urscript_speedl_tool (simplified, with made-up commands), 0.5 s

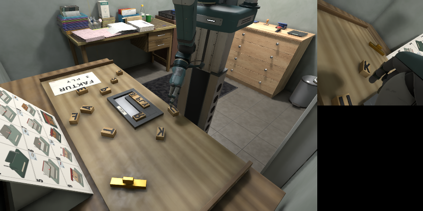R 86 448 614, -10 98 -17, -36 -19 -91, 45, tips 15 6 124, 15 88 126, 6 43 74. Camera 534, 3 62 79, 100 -4 0

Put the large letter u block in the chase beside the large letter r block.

speedl(in_tool([0.005, -0.004, 0.017, -0.05, -0.75, -1.14]), a=5)
rq_move(136)
set_thumb([0.000, 0.000, 0.000])
set_index([0.000, 0.000, 0.000])
set_middle([0.000, 0.000, 0.000])
